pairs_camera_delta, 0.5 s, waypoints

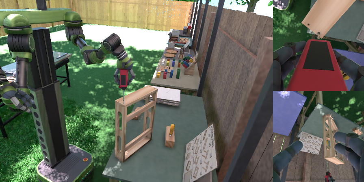R -517 74 874, 50 67 55, -39 -40 83, 55, tips 0 -37 145, 12 35 146, -12 36 147. L -72 -51 1059, -6 88 46, 99 11 -9, 35, tips 0 25 144, 12 -27 146, -12 -26 145. Base. Camera 1867, 6 -89 -46

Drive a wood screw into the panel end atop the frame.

R: position x=+2 y=+1 z=-1 rotation rx=+0.1 ry=+0.0 rz=+0.1 grip=+1 thumb thumb_x=+0 thumb_y=+0 thumb_z=-1 index index_x=+0 index_y=+0 index_z=+0 middle middle_x=+0 middle_y=+1 middle_z=+0 | L: position x=-1 y=+18 z=+9 rotation rx=+0.3 ry=+0.1 rz=+0.4 grip=-15 thumb thumb_x=+0 thumb_y=-41 thumb_z=-23 index index_x=+0 index_y=+34 index_z=-14 middle middle_x=+0 middle_y=+35 middle_z=-14 | base forward=+0 left=+0 turn_left=+0.0
